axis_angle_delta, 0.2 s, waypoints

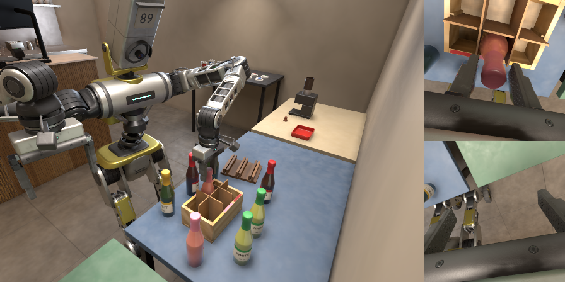R 360 -350 341, 0 0 -100, 0 -100 0, 110. L 425 35 181, 0 0 -100, 10 -99 0, 42. Base. Camera 847 -430 663, -58 65 -49, 73 68 4

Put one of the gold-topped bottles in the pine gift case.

right position: 0.0 0.0 0.0
left position: -0.5 -0.7 3.6; rotation: 0.06 1.00 0.05 0.1
base: 0.0 0.0 0.0
